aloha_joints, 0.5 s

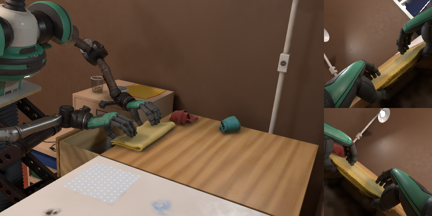R joints 37 34 -74 115 -53 -68 89, 507 -13 188, 74 7 -67, 67 7 74, 44, tips 15 18 125, 21 76 126, 4 77 125, -13 75 122, -28 78 109. L joints 38 62 -64 112 -73 -24 128, 541 127 182, 64 -37 -68, -58 35 -74, 43, tips 15 -18 124, 21 -76 125, 4 -77 125, -12 -75 121, -27 -77 109. Torso joints 167. Base. Camera 873 -1017 670, -23 92 -33, 96 26 7
[0.655, 1.078, -1.117, 1.953, -1.279, -0.418, 2.230, 0.45, 0.015, -0.018, 0.124, 0.021, -0.076, 0.125, 0.004, -0.077, 0.125, -0.012, -0.075, 0.121, -0.027, -0.077, 0.109, 0.649, 0.586, -1.297, 2.000, -0.924, -1.185, 1.557, 0.46, 0.015, 0.018, 0.125, 0.021, 0.076, 0.126, 0.004, 0.077, 0.125, -0.013, 0.075, 0.122, -0.028, 0.078, 0.109, 0.167, 0.000, 0.000, 0.000]

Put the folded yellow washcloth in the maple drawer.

[0.651, 1.096, -1.115, 1.979, -1.260, -0.424, 2.215, 0.30, 0.015, -0.025, 0.125, 0.021, -0.067, 0.125, 0.004, -0.068, 0.125, -0.012, -0.068, 0.121, -0.027, -0.069, 0.109, 0.660, 0.591, -1.313, 2.019, -0.918, -1.207, 1.551, 0.28, 0.015, 0.026, 0.125, 0.021, 0.067, 0.126, 0.004, 0.067, 0.125, -0.013, 0.068, 0.122, -0.028, 0.069, 0.109, 0.167, 0.000, 0.000, 0.000]
